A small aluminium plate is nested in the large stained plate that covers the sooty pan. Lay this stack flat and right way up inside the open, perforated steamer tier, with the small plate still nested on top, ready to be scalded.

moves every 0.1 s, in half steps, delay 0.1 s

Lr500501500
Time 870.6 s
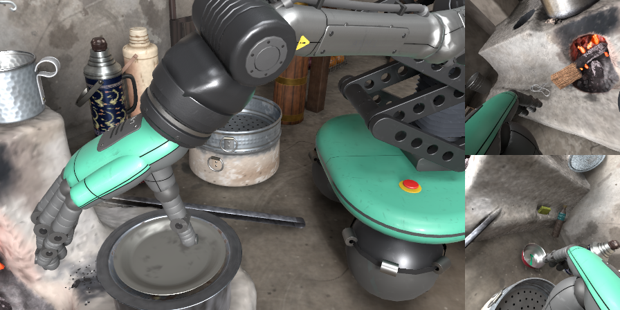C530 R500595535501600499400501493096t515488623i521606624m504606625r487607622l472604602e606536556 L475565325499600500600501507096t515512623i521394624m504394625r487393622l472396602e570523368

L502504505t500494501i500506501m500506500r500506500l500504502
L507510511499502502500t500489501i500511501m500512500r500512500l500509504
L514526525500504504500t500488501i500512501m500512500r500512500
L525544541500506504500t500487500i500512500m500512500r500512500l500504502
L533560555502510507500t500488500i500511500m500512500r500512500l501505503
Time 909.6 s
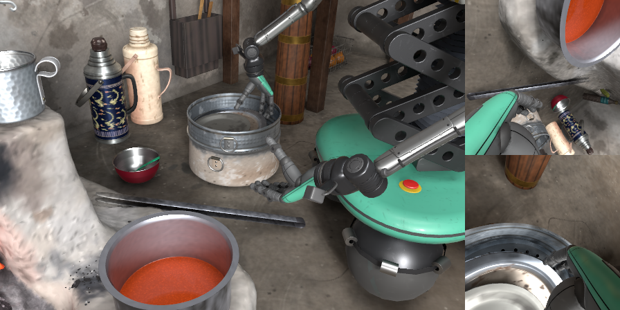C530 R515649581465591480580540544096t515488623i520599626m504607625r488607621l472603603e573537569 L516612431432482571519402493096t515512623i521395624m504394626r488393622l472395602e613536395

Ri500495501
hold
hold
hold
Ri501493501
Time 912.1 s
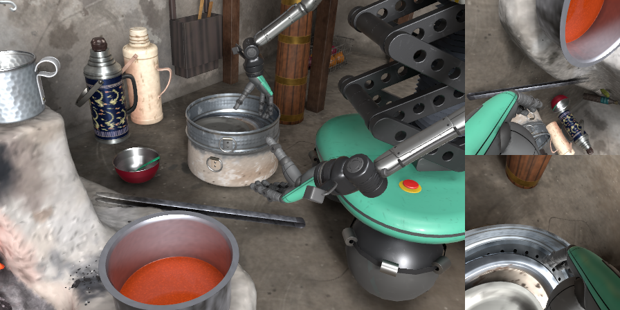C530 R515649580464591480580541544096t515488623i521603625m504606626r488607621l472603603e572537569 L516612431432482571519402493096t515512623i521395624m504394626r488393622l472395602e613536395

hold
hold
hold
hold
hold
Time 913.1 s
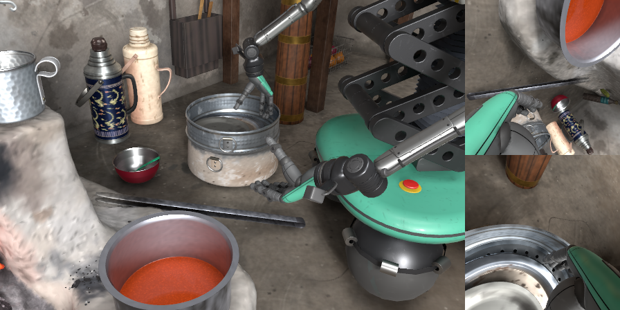C530 R515649581465591480580540544096t515488623i521605625m504606626r488607621l472603603e572537569 L516612431432482571519402493096t515512623i521395624m504394626r488393622l472395602e613536395

R498516499503502493500
R496520499503502493500
R497520501504504491500
R497520501504506491500
R497518501504506491500
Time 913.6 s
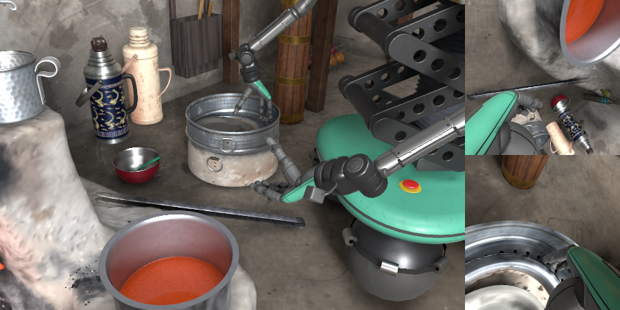C530 R515653581470594483583534543096t515488623i521605625m504606626r488607621l472603603e566538565 L516612431432482571519402493096t515512623i521395624m504394626r488393622l472395602e613536395

R499516502504508491500
R502510507504508491500
R504506506502508490500
R504504508502508490500
R503504503501506492500m501501499
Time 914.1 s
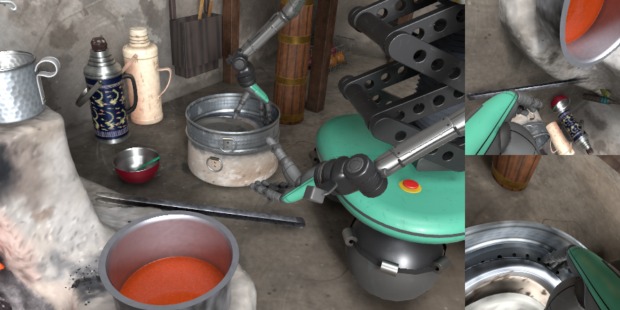C530 R515657582477597487589526538096t515488623i521605625m504605626r488607621l472603603e551538557 L516612431432482571519402493096t515512623i521395624m504394626r488393622l472395602e613536395

R501502503501504496500
R502500501
Rm500502500
Rm500502500
hold
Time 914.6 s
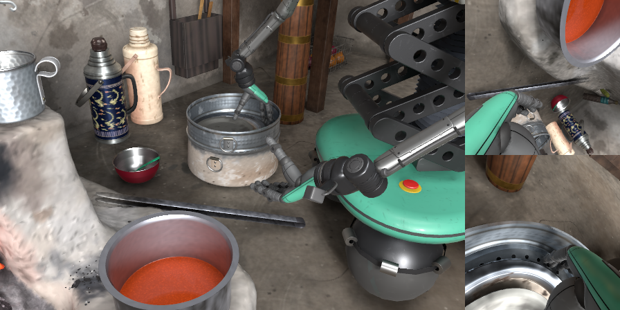C530 R515657583479597488590524536096t515488623i521605625m504606626r488607621l472603603e548537555 L516612431432482571519402493096t515512623i521395624m504394626r488393622l472395602e613536395

hold
hold
hold
Rm499502499
hold
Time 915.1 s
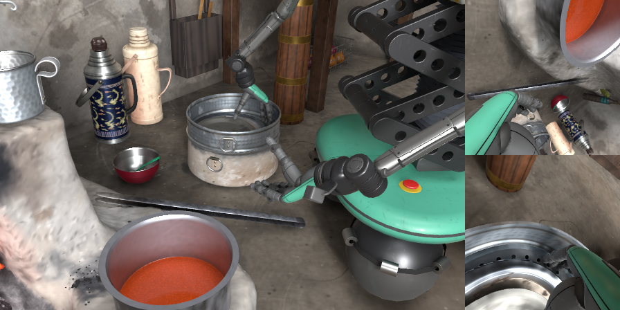C530 R515657583479597488590524536096t515488623i521605625m504606625r488607621l472603603e548537555 L516612431432482571519402493096t515512623i521395624m504394626r488393622l472395602e613536395

hold
hold
hold
hold
Rm500501500
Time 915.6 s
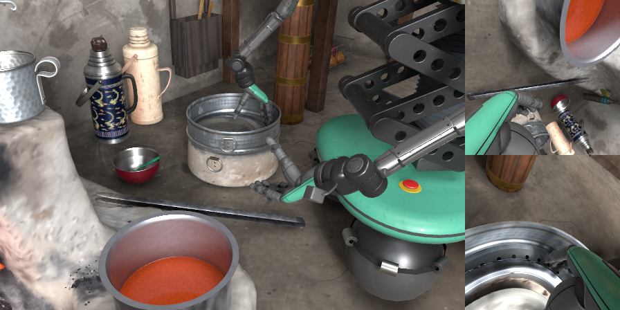C530 R515657583479597488590524536096t515488623i521605625m504607625r488607621l472603603e548537555 L516612431432482571519402493096t515512623i521395624m504394626r488393622l472395602e613536395

hold
hold
hold
hold
hold
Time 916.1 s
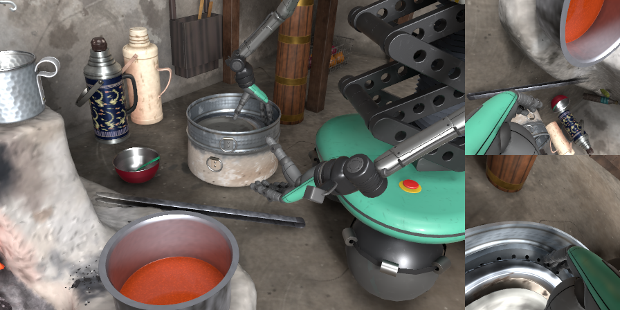C530 R515657583479597488590524536096t515488623i521605625m504607625r488607621l472603603e548537555 L516612431432482571519402493096t515512623i521395624m504394626r488393622l472395602e613536395

hold
hold
Rm501500499
hold
hold
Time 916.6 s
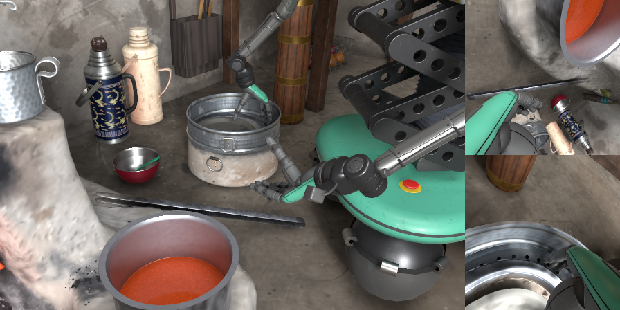C530 R515657583479597488590524536096t515488623i521605625m504606625r488607621l472603603e548537555 L516612431432482571519402493096t515512623i521395624m504394626r488393622l472395602e613536395

hold
Rm500502500
hold
hold
hold
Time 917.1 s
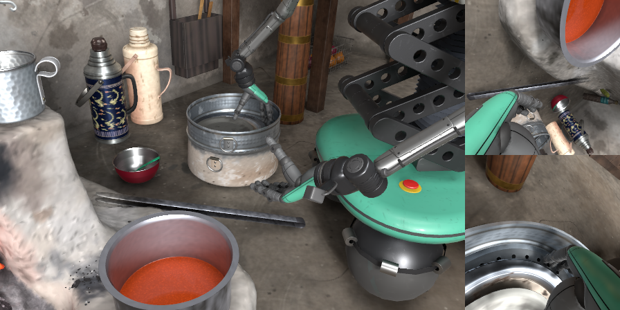C530 R515657583479597488590524536096t515488623i521605625m504607625r488607621l472603603e548537555 L516612431432482571519402493096t515512623i521395624m504394626r488393622l472395602e613536395

hold
hold
hold
hold
hold
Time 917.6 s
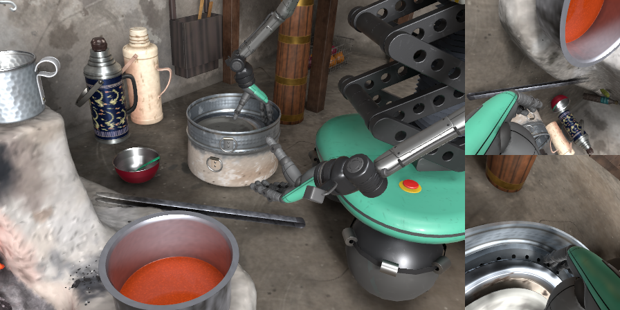C530 R515657583479597488590524536096t515488623i521605625m504606625r488607621l472603603e548537555 L516612431432482571519402493096t515512623i521395624m504394626r488393622l472395602e613536395

Rm499501500
hold
hold
hold
hold
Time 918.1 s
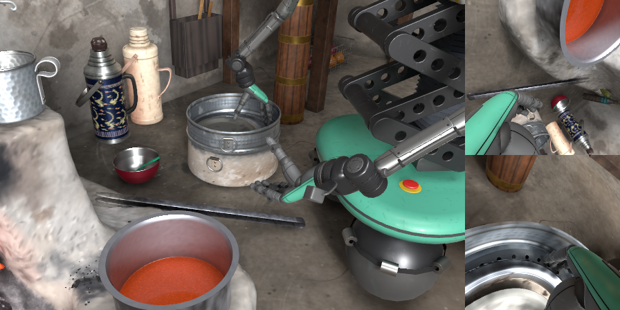C530 R515657583479597488590524536096t515488623i521605625m504607625r488607621l472603603e548537555 L516612431432482571519402493096t515512623i521395624m504394626r488393622l472395602e613536395

hold
hold
hold
Rm501500500
hold
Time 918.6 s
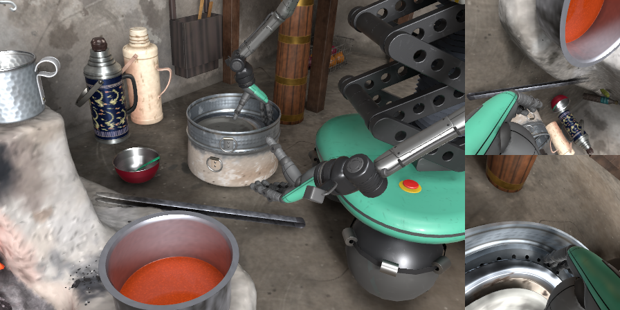C530 R515657583479597488590524536096t515488623i521605625m504607625r488607621l472603603e548537555 L516612431432482571519402493096t515512623i521395624m504394626r488393622l472395602e613536395

hold
hold
hold
hold
hold
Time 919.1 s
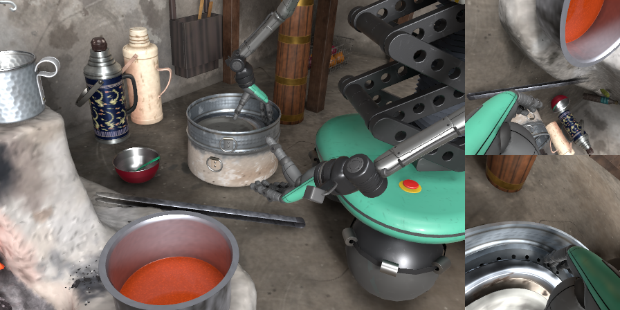C530 R515657583479597488590524536096t515488623i521605625m504606625r488607621l472603603e548537555 L516612431432482571519402493096t515512623i521395624m504394626r488393622l472395602e613536395

Rm499500500
hold
hold
hold
hold
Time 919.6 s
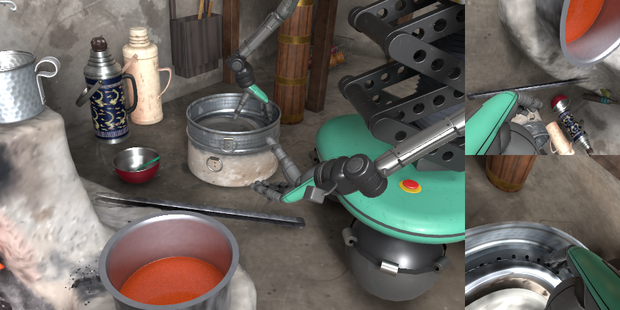C530 R515657583479597488590524536096t515488623i521605625m504606625r488607621l472603603e548537555 L516612431432482571519402493096t515512623i521395624m504394626r488393622l472395602e613536395

hold
hold
hold
Rm501500499
hold
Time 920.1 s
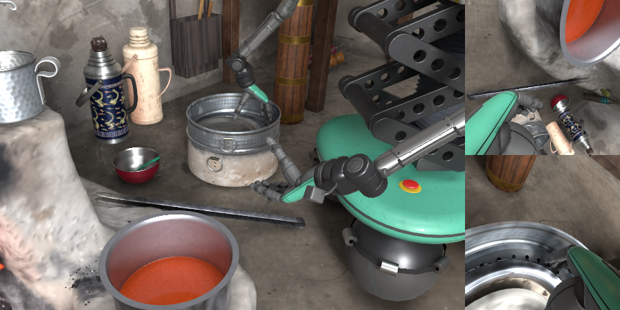C530 R515657583479597488590524536096t515488623i521605625m504606625r488607621l472603603e548537555 L516612431432482571519402493096t515512623i521395624m504394626r488393622l472395602e613536395

hold
hold
Rm500502500
hold
hold
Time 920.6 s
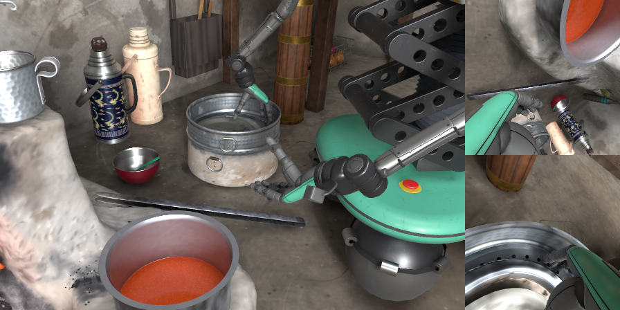C530 R515657583479597488590524536096t515488623i521605625m504606625r488607621l472603603e548537555 L516612431432482571519402493096t515512623i521395624m504394626r488393622l472395602e613536395

hold
hold
hold
R499492502499498502500
R500482500499496502500
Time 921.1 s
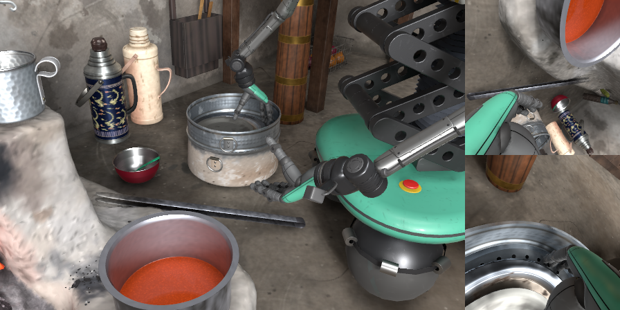C530 R515657583479597488590524536096t515488623i521605625m504607625r488607621l472603603e550538556 L516612431432482571519402493096t515512623i521395624m504394626r488393622l472395602e613536395

R501470496500492506500
R496464492498490512500m499500500e578498553
R481466482495488519500m500499500e563492543
R460474470492486522500e536494524
R437486463488490526500
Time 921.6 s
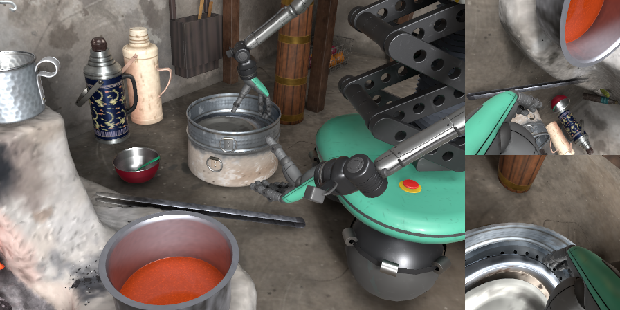C530 R511649579469593483583536543096t515488623i521605625m504606625r488607621l472603603e565537566 L516612431432482571519402493096t515512623i521395624m504394626r488393622l472395602e613536395

R423496465488494526500
R430504471490498522500
R451512482493500514500
R481516495495500507500
R501516503499500504500
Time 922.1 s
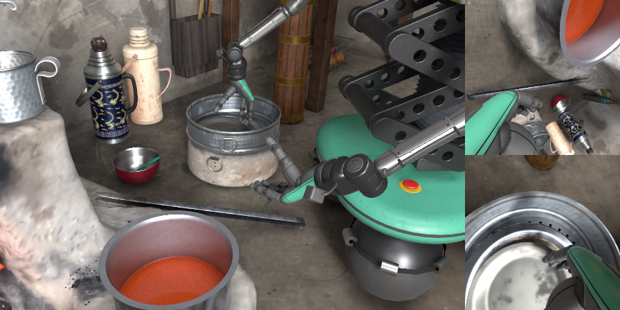C530 R497650572456586475575551542096t515488623i521605625m504606625r488607621l472603603e559539561 L516612431432482571519402493096t515512623i521395624m504394626r488393622l472395602e613536395

R518510509
R524502511
R527498514
R525496514
R518484509
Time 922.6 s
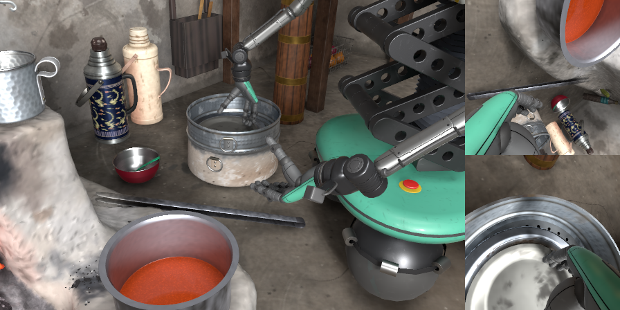C530 R502651575455586475575551542096t515488623i521605625m504606625r488607622l472603603e564539564 L516612431432482571519402493096t515512623i521395624m504394626r488393622l472395602e613536395

R509468505
R511450506
R519438507497500501500e556474551
R533426515496500505500e570460563
R544418519495500507500
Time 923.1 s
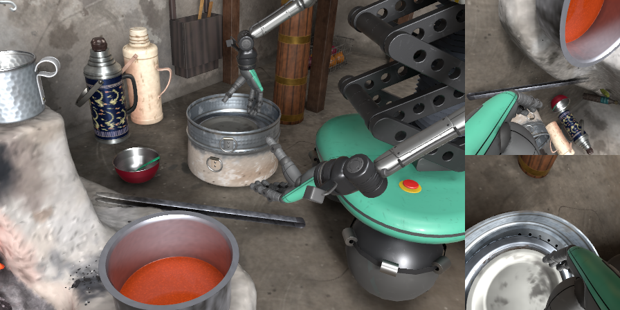C530 R507639577454585474574553541096t515488623i521605625m504606625r488607622l472603603e577533574 L516612431432482571519402493096t515512623i521395624m504394626r488393622l472395602e613536395

R552414522497500507500
R554416522495500509500
R555420525494498511500e581434541
R553424529493498512500e585440523
R549434529493500512500
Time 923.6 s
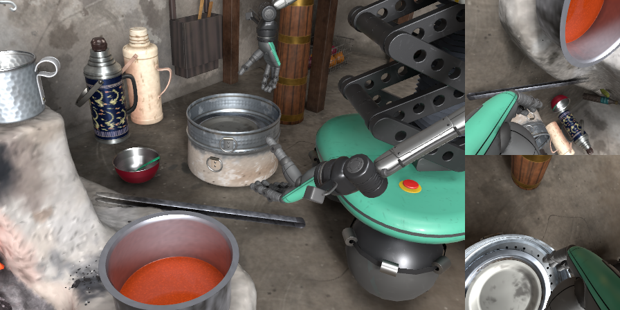C530 R520618583447580471570560539096t515488623i521605625m504606625r488607622l472603603e597518586 L516612431432482571519402493096t515512623i521395624m504394626r488393622l472395602e613536395

R538448523494500511500
R520470514
hold
hold
hold
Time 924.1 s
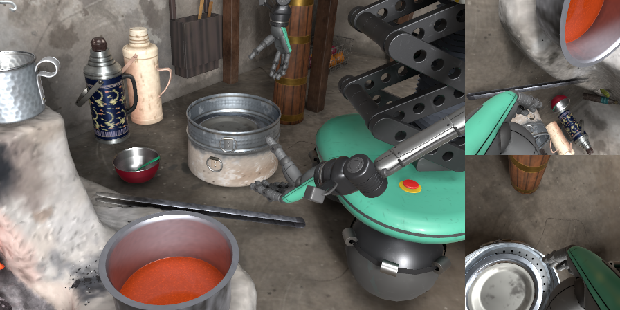C530 R525611586444577469567564537096t515488623i521605625m504606625r488607622l472603603e605512587 L516612431432482571519402493096t515512623i521395624m504394626r488393622l472395602e613536395

hold
hold
R502500501
hold
hold
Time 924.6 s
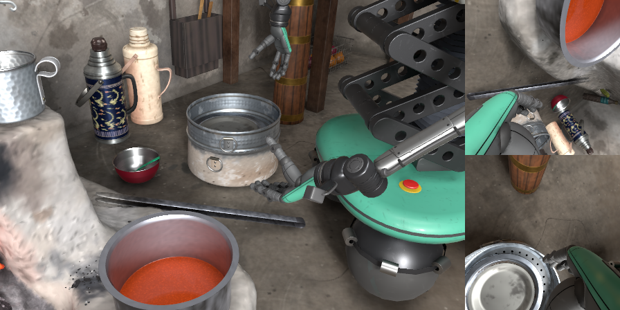C530 R525611586444577469567564537096t515488623i521605625m504606625r488607622l472603603e605512587 L516612431432482571519402493096t515512623i521395624m504394626r488393622l472395602e613536395

hold
hold
hold
hold
hold
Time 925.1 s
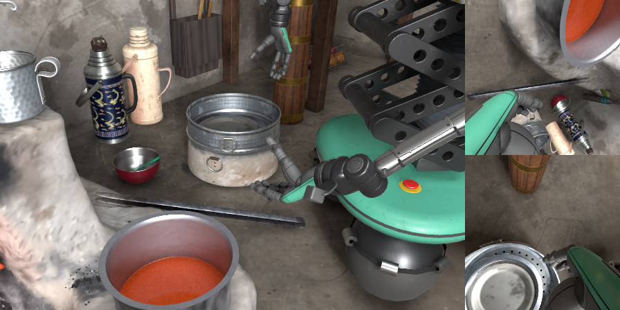C530 R525611586444577469567564537096t515488623i521605625m504606625r488607622l472603603e605512587 L516612431432482571519402493096t515512623i521395624m504394626r488393622l472395602e613536395

hold
hold
hold
hold
hold
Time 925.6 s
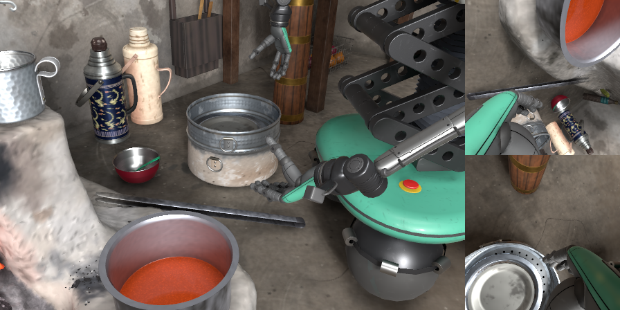C530 R525611586444577469567564537096t515488623i521605625m504606625r488607622l472603603e605512587 L516612431432482571519402493096t515512623i521395624m504394626r488393622l472395602e613536395

hold
hold
hold
hold
hold
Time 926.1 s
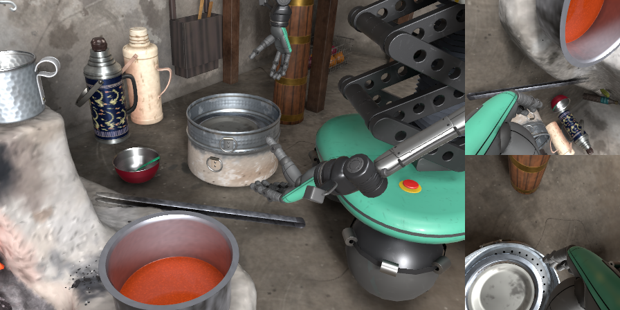C530 R525611586444577469567564537096t515488623i521605625m504606625r488607622l472603603e605512587 L516612431432482571519402493096t515512623i521395624m504394626r488393622l472395602e613536395

hold
hold
hold
hold
hold
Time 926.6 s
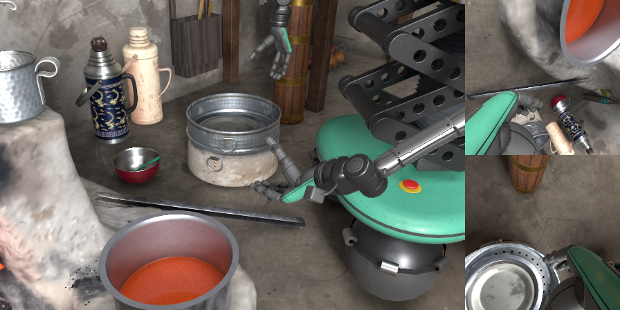C530 R525611586444577469567564537096t515488623i521605625m504606625r488607622l472603603e605512587 L516612431432482571519402493096t515512623i521395624m504394626r488393622l472395602e613536395

hold
hold
hold
hold
hold
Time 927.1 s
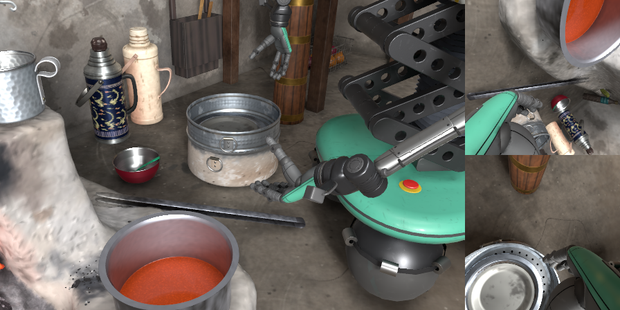C530 R525611586444577469567564537096t515488623i521605625m504606625r488607622l472603603e605512587 L516612431432482571519402493096t515512623i521395624m504394626r488393622l472395602e613536395

hold
hold
hold
hold
hold
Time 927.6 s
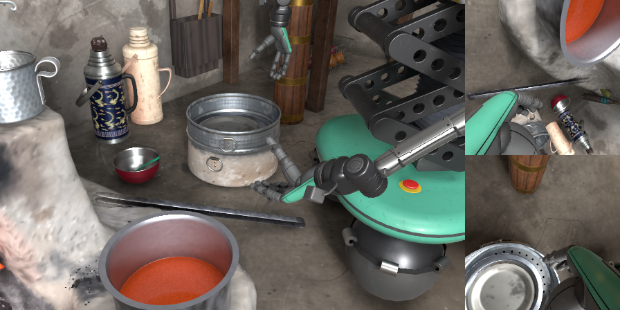C530 R525611586444577469567564537096t515488623i521605625m504606625r488607622l472603603e605512587 L516612431432482571519402493096t515512623i521395624m504394626r488393622l472395602e613536395

hold
hold
hold
hold
hold
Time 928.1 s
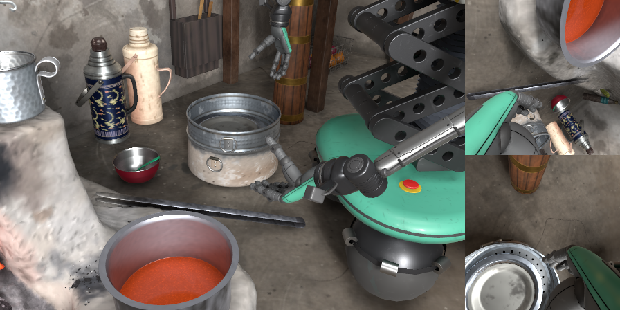C530 R525611586444577469567564537096t515488623i521605625m504606625r488607622l472603603e605512587 L516612431432482571519402493096t515512623i521395624m504394626r488393622l472395602e613536395

hold
hold
hold
hold
hold
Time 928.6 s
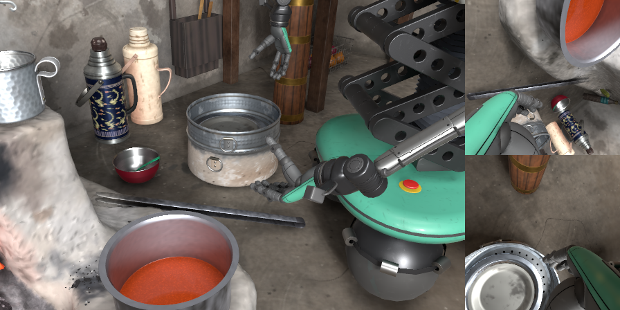C530 R525611586444577469567564537096t515488623i521605625m504606625r488607622l472603603e605512587 L516612431432482571519402493096t515512623i521395624m504394626r488393622l472395602e613536395

hold
hold
hold
hold
hold
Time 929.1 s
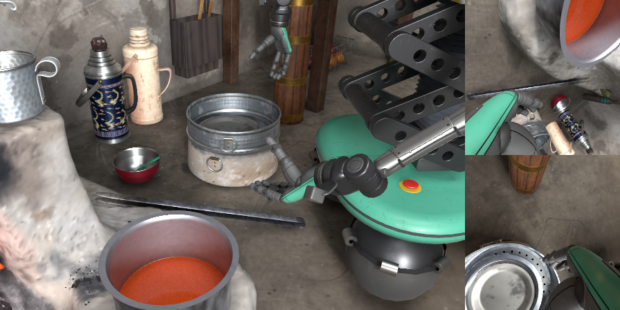C530 R525611586444577469567564537096t515488623i521605625m504606625r488607622l472603603e605512587 L516612431432482571519402493096t515512623i521395624m504394626r488393622l472395602e613536395

hold
hold
hold
hold
hold
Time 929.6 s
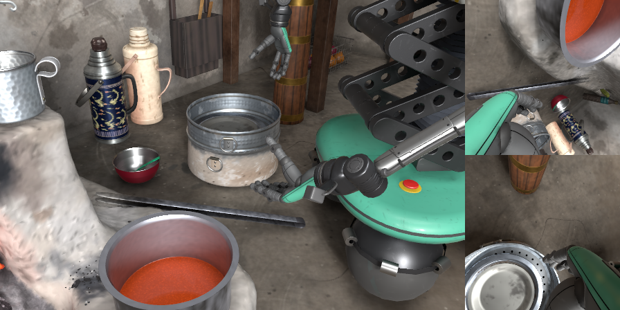C530 R525611586444577469567564537096t515488623i521605625m504606625r488607622l472603603e605512587 L516612431432482571519402493096t515512623i521395624m504394626r488393622l472395602e613536395

hold
hold
hold
hold
hold
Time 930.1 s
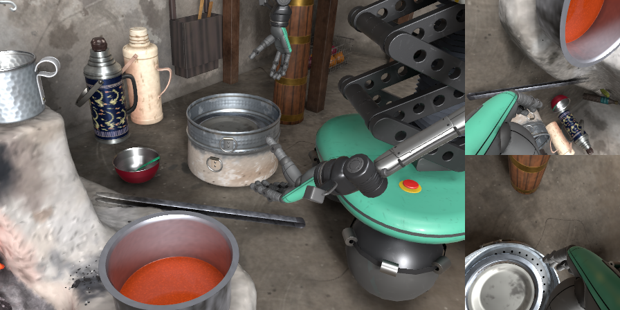C530 R525611586444577469567564537096t515488623i521605625m504606625r488607622l472603603e605512587 L516612431432482571519402493096t515512623i521395624m504394626r488393622l472395602e613536395

hold
hold
hold
hold
hold
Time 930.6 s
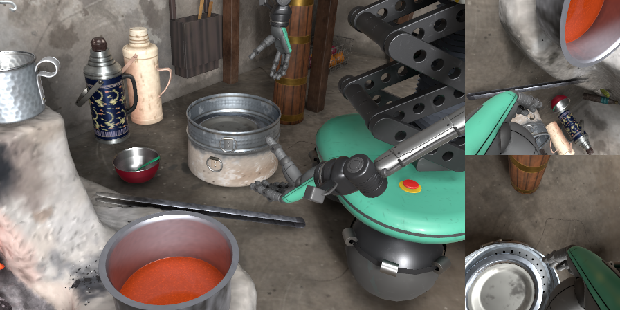C530 R525611586444577469567564537096t515488623i521605625m504606625r488607622l472603603e605512587 L516612431432482571519402493096t515512623i521395624m504394626r488393622l472395602e613536395

done
